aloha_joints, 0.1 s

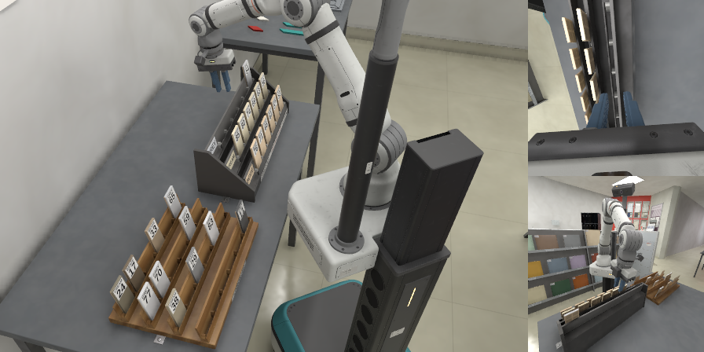R joints -30 34 86 -5 71 69, 550 258 248, -12 -17 -98, 59 78 -21, 22. Torso joints 591. Base. Camera -706 648 1113, 66 -28 -69, -38 -92 1
[-0.521, 0.599, 1.501, -0.095, 1.231, 1.201, 0.20, 0.591, 0.000, 0.000, 0.000]

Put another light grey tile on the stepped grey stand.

[-0.609, 0.559, 1.592, -0.073, 1.188, 1.284, 0.20, 0.591, 0.000, 0.000, 0.000]
